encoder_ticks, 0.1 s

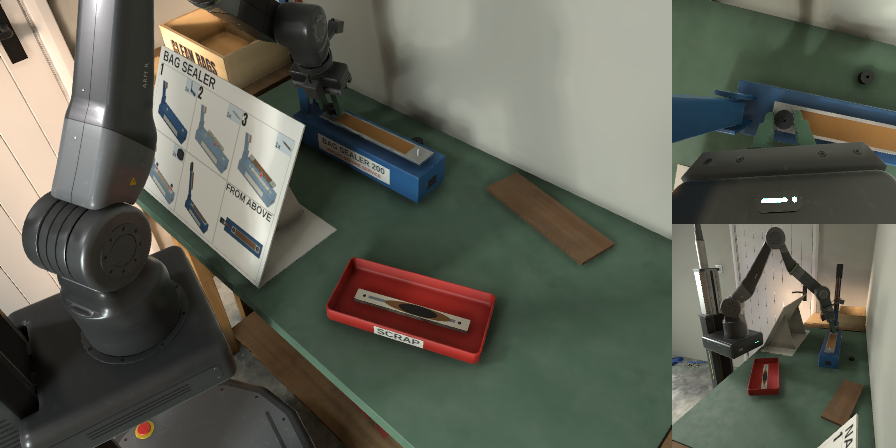R joints -36 44 87 -1 29 3, 570 286 103, 28 19 -94, 56 -83 0, 27. Torso joints 482. Base. Camera 144 -604 736, 29 64 -71, 87 -48 -7
1641,2550,3034,2035,2383,2078,27,482,0,0,2048

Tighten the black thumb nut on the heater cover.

1632,2552,3041,1988,2377,2182,42,482,0,0,2048
